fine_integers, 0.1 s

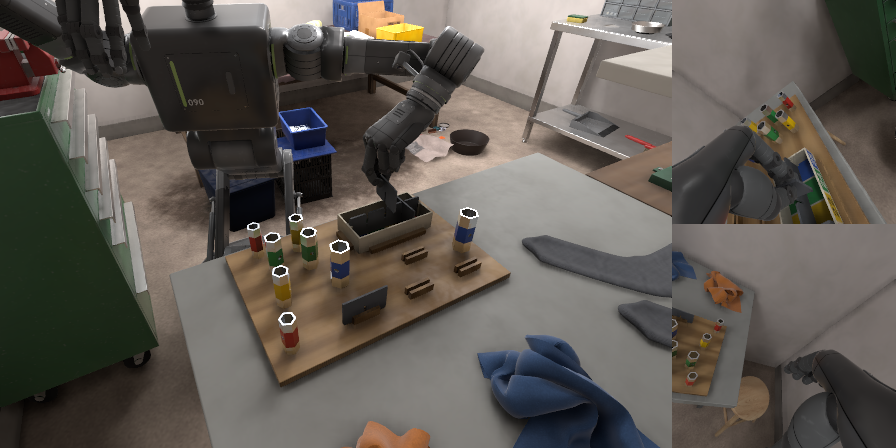R 437 -15 337, 0 0 -100, 100 0 0, 96, tips 15 -12 123, 21 106 124, 4 106 125, -13 107 122, -28 104 102. L 433 345 115, 1 -5 -100, -44 90 -5, 0, tips 14 -38 124, 23 -50 126, 6 -54 125, -10 -43 56, -22 -41 51. Camera 1013 225 467, -79 5 -61, 8 100 -2
43653,-1501,33708,-22203,-22215,47,9600,1493,-1201,12307,2112,10563,12425,394,10631,12533,-1255,10666,12163,-2815,10435,10224,43325,34518,11509,-7114,30568,-833,0,1432,-3828,12443,2302,-5009,12552,633,-5369,12491,-1007,-4338,5566,-2188,-4146,5092

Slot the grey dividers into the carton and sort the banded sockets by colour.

43657,-1485,33709,-22204,-22212,23,9600,1492,-1201,12307,2112,10562,12425,393,10631,12533,-1256,10666,12163,-2816,10434,10224,43352,34488,11073,-8043,30331,-843,0,1706,-5103,12034,2286,-4813,12438,595,-4950,12284,-1020,-4367,5541,-2131,-4099,5145
